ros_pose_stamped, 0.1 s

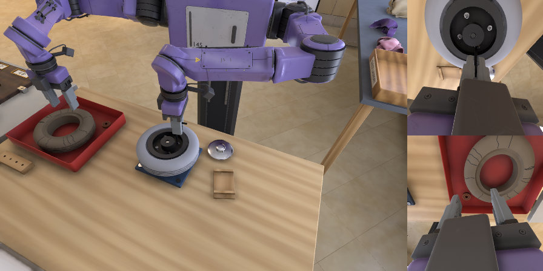R 430 -420 171, 0 0 -100, 0 -100 0, 56. L 434 -49 150, 0 0 -100, -100 -5 0, 8. Base. Camera 888 120 637, -67 -13 -73, -21 98 2
right_pose: {position: {x: 0.4302, y: -0.4200, z: 0.1712}, orientation: {x: -1.000, y: -0.001, z: -0.002, w: 0.000}}
right_gripper: {position: 0.0565}
left_pose: {position: {x: 0.4343, y: -0.0490, z: 0.1497}, orientation: {x: -0.725, y: 0.689, z: 0.000, w: 0.001}}
left_gripper: {position: 0.0081}
base: {forward: 0.0000, left: 0.0000, turn_left: 0.000}

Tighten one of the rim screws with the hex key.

right_pose: {position: {x: 0.4302, y: -0.4199, z: 0.1713}, orientation: {x: -1.000, y: -0.001, z: -0.002, w: 0.000}}
left_pose: {position: {x: 0.4344, y: -0.0491, z: 0.1480}, orientation: {x: -0.725, y: 0.689, z: 0.000, w: 0.001}}
left_gripper: {position: 0.0000}
